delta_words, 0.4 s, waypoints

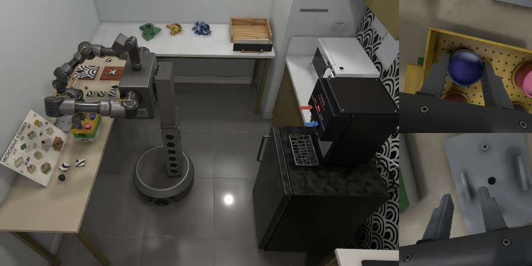R -973 1419 1434, -1 92 -39, -100 0 3, 34. L -833 1400 1284, -30 95 1, 5 0 100, 40. Base. Camera 1522, 0 76 65, 100 0 0

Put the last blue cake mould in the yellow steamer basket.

L down 3 away 1 open 15 B500500500
